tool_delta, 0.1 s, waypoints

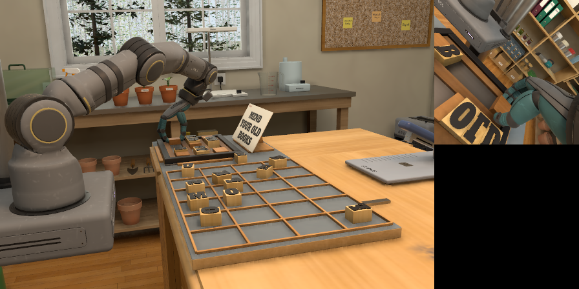R -138 254 1159, 1 100 -1, -97 1 -23, 29, tips 12 18 104, 18 60 105, 3 60 106. Base. Camera 297, -1 23 97, 100 4 0

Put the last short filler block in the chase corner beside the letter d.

R500500500500500500499t500499500m500500500 B500500500
